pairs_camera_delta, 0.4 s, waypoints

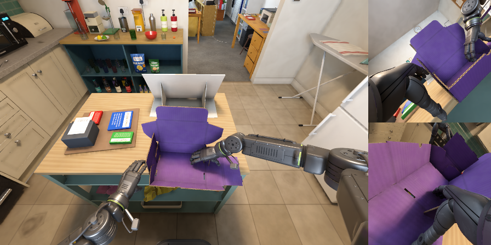R 98 195 677, -2 66 75, -100 -7 3, 81, tips 12 -23 96, 18 102 97, 3 103 97, -11 103 94, -24 98 78. L -159 208 565, 18 8 98, -22 97 -4, 81, tips 13 11 103, 17 -90 104, 3 -90 106, -11 -90 102, -24 -88 86. Base. Head 0 47. Camera 1492, 0 -68 -73

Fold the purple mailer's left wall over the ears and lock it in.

R: position x=+2 y=+8 z=+5 rotation rx=-1.4 ry=+0.3 rz=-0.7 thumb thumb_x=+3 thumb_y=+1 thumb_z=+1 index index_x=+0 index_y=+0 index_z=+0 middle middle_x=+3 middle_y=-8 middle_z=+4 ring ring_x=+0 ring_y=+0 ring_z=+0 little little_x=+0 little_y=+1 little_z=-2 | L: position x=+14 y=+1 z=-2 rotation rx=-0.2 ry=-13.9 rz=-14.9 thumb thumb_x=+0 thumb_y=-1 thumb_z=+0 index index_x=+1 index_y=-2 index_z=-1 middle middle_x=+1 middle_y=+0 middle_z=+0 little little_x=+0 little_y=+0 little_z=+0 | base forward=+0 left=+0 turn_left=+0.0
